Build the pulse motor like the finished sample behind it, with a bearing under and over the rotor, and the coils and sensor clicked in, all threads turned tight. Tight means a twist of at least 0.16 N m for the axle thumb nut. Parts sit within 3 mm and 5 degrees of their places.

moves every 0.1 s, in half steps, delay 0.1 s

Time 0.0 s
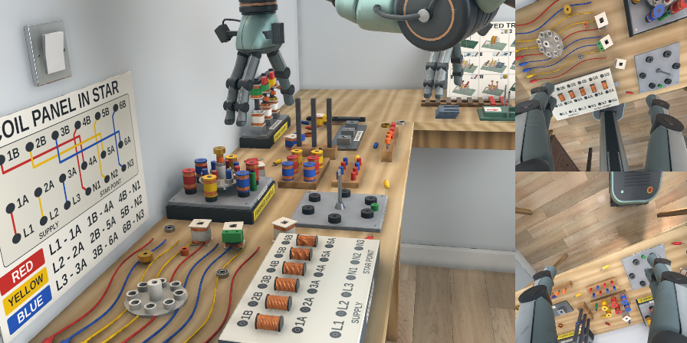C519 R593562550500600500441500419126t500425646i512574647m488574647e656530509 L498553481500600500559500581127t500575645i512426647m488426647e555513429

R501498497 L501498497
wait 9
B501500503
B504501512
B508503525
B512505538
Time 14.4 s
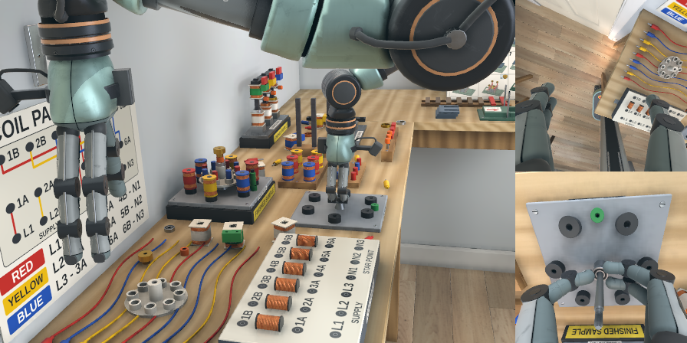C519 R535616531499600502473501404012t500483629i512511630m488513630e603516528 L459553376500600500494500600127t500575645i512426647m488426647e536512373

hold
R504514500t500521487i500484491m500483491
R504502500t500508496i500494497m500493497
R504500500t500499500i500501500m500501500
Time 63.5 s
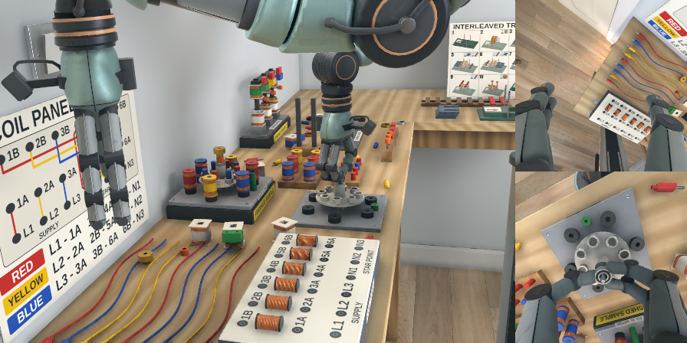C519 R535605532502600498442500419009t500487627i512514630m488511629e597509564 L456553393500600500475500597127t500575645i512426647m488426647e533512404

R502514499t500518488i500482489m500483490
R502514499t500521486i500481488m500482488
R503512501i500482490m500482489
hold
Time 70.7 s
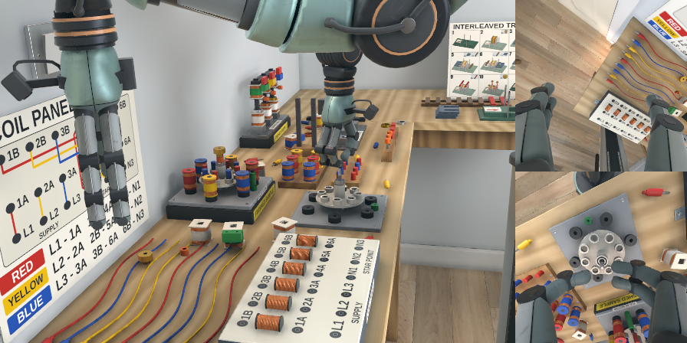C519 R535596532500600499442499418026t500478629i512521630m488521630e596503571 L456553393500600500475500597127t500575645i512426647m488426647e533512404

R504498499
hold
Rm500500501
Rt500494506i500506506m500506506
Rt500479515i500522515m500522515
Rt500464517i500541516m500541516
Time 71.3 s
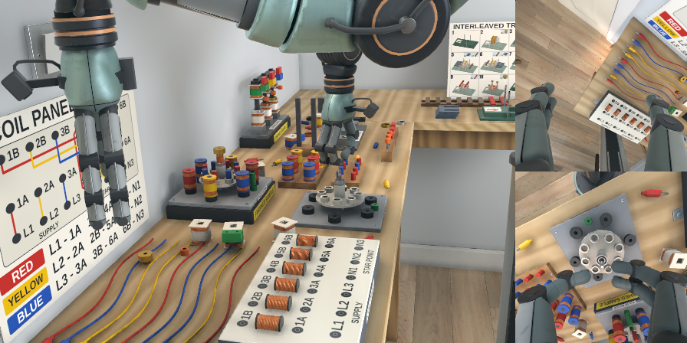C519 R535596532500600499442499418028t500477631i512522632m488522632e595503571 L456553393500600500475500597127t500575645i512426647m488426647e533512404

Rt500458510i500545509m500545509
Rt500470503
Rt500481498i500516498m500516498
Rt500491498i500506499
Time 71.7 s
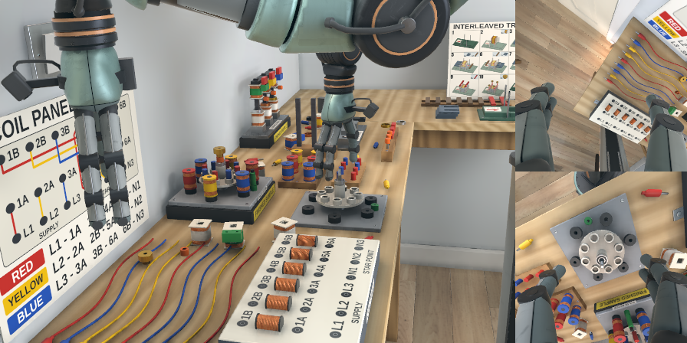C519 R535596532500600499442499418118t500434647i512568647m488568648e595503571 L456553393500600500475500597127t500575645i512426647m488426647e533512404

hold
R501498497t500504500i500495500m500495500
R491498493502504499500t500513500i500487500m500488500
R475498486502506499500t500513500i500488500m500488500
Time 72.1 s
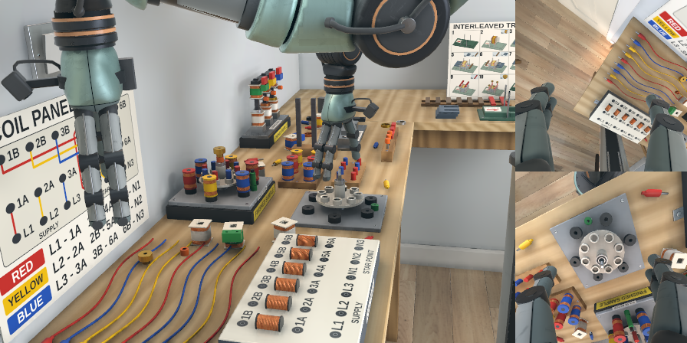C519 R535596532500600499442499419126t500426646i512573647m488573647e595503571 L456553393500600500475500597127t500575645i512426647m488426647e533512404

R454498475500510500500t500510500i500489500m500489500
R437498465500514500500t500506500i500488500m500489500
R421498458500516500500t500505500i500488500m500488500
R415498454500516500500t500505500i500489500m500489500
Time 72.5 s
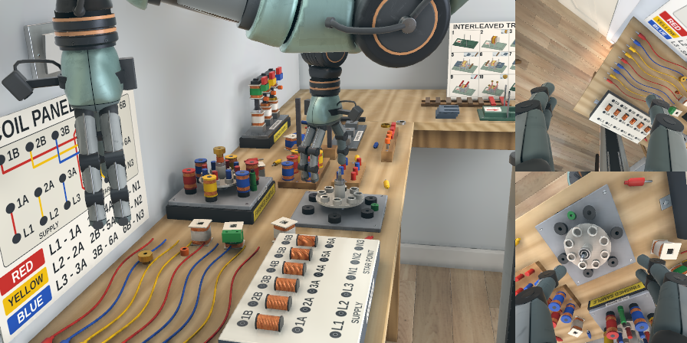C519 R526596527500600500436500423100t500441646i512557647m488557647e593513563 L456553393500600500475500597127t500575645i512426647m488426647e533512404

R415498454501518502500t500506500i500488500m500489500
R412498453501518502500t500507500i500488500m500488500
R411498454500518500500t500508500i500488500m500488500
R411498454500518500500t500509500i500488500m500488500
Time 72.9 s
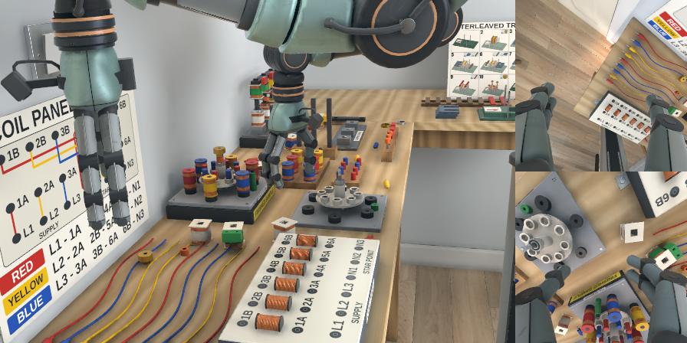C519 R507596518500600500427500432079t500447646i512543647m488544647e581529546 L456553393500600500475500597127t500575645i512426647m488426647e533512404

R413498455501518502500t500509500i500488500m500488500
R412498453501518502500t500509500i500488500m500488500
R412498453500518500500t500509500i500488500m500488500
R416498456500518500500t500511500i500489500m500488500
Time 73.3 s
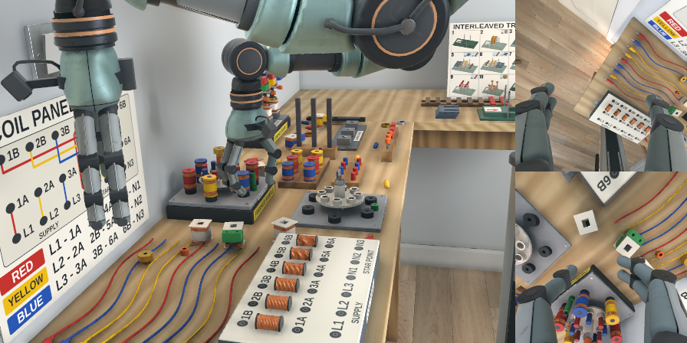C519 R487596508500600500418500442054t500458646i512529647m488530647e564536529 L456553393500600500475500597127t500575645i512426647m488426647e533513404

R418504457501518502500t500512500i500494500m500494500
R421512458501518502500t500513500i500496500m500495500
R429530464501518502500t500513500
R437548467501518502500t500511496i500491497m500490497
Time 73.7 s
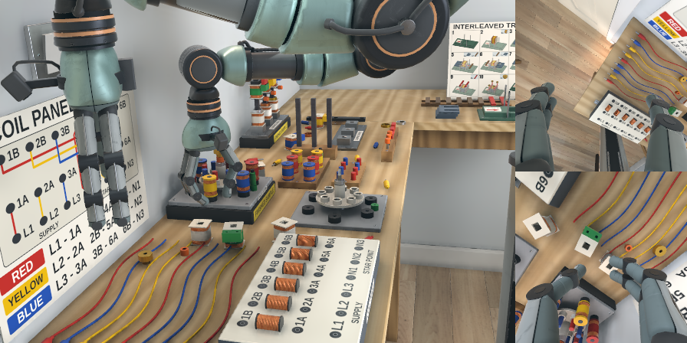C519 R470597498500600500411500453031t500471646i512519647m488520647e547536517 L456553393500600500475500597127t500575645i512426647m488426647e533513404

R453562474498516501500t500504500i500499500m500499500
R467560483498514501500t500502500
R481546490501512502500m500504501
R491528495501508502500
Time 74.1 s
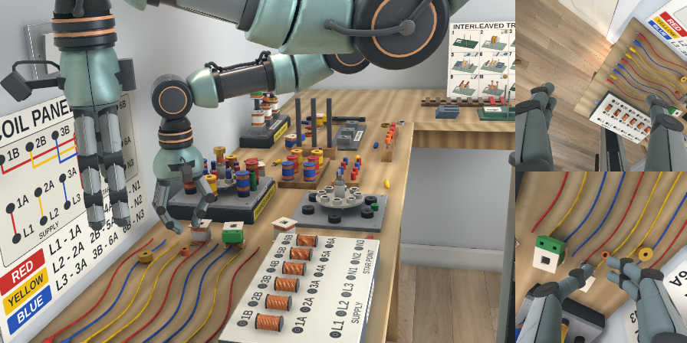C519 R458609493501600500407501464019t500480645i512516646m488516646e534532510 L456553393500600500475500597127t500575645i512426647m488426647e533513404

R499512498
hold
hold
hold
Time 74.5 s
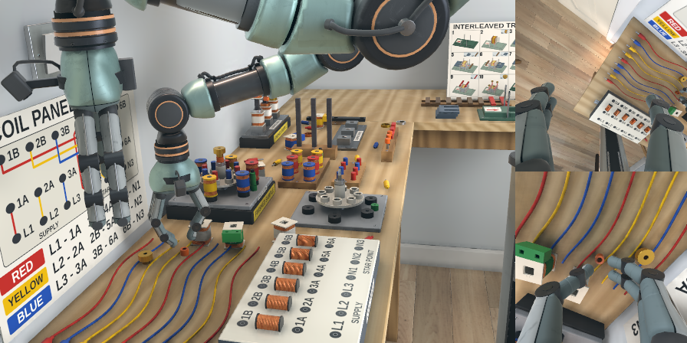C519 R457613492500600500405500468020t500481645i512517647m488518647e531531509 L456553393500600500475500597127t500575645i512426647m488426647e533513404

R504506500
R507512501
R507518501
R506520500
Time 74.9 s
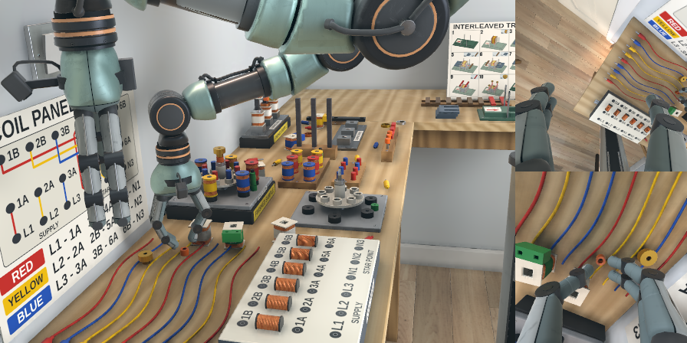C519 R457615492500600500405500468020t500481645i512517647m488518647e531531509 L456553393500600500475500597127t500575645i512426647m488426647e533513404

R504516500
R502510499
R502504499
R502500499
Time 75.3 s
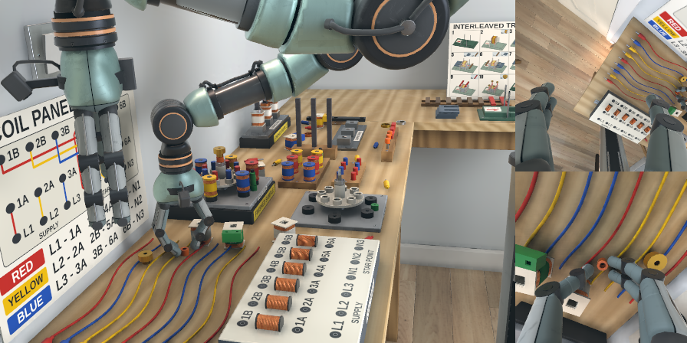C519 R458619492500600500405500468020t500481645i512517647m488518647e530531509 L456553393500600500475500597127t500575645i512426647m488426647e533513404

hold
Ri500501500
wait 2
Rt500505500i500495500m500495500
hold
Rt500505500i500495500m500495500
Rt500505500i500495500m500495500
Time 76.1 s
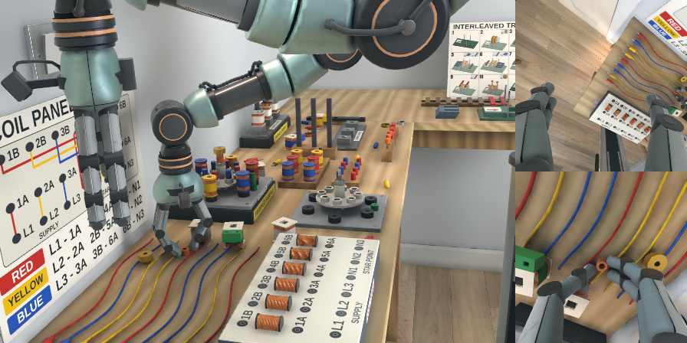C519 R458619492500600500405500468014t500484645i512515647m488515647e530531509 L456553393500600500475500597127t500575645i512426647m488426647e533513404

Rt500501500i500499500m500495500
Rm500495500
Rt500499500m500495500
Rm500495500
